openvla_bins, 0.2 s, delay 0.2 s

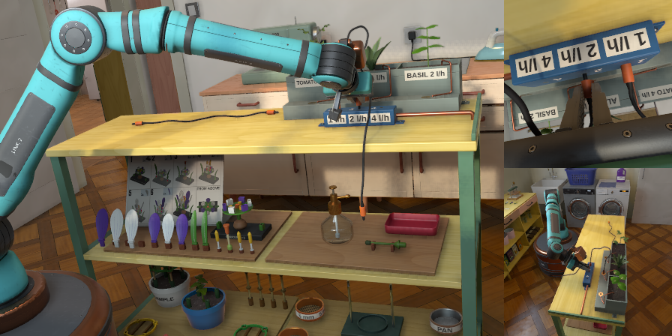R 267 -177 1442, 39 20 90, -92 0 40, 12. Camera 1154, -14 -94 -31

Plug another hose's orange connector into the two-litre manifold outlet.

129 134 131 125 129 129 0
